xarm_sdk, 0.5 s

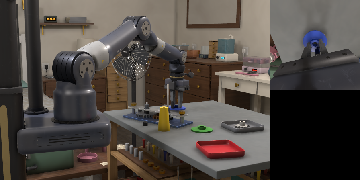R 597 372 34, 0 0 -100, 50 -87 0, 29. Base. Camera -139 -1289 389, 30 94 -16, 95 -30 -1
arm.set_servo_cartesian([597.2, 371.6, 33.9, 179.8, 0.1, 30.0])
arm.set_gripper_position(221)
base.move(0.0, 0.0, 0.0)

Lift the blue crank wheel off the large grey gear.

arm.set_servo_cartesian([599.2, 373.3, 19.3, 179.8, -0.2, 30.0])
arm.set_gripper_position(2)
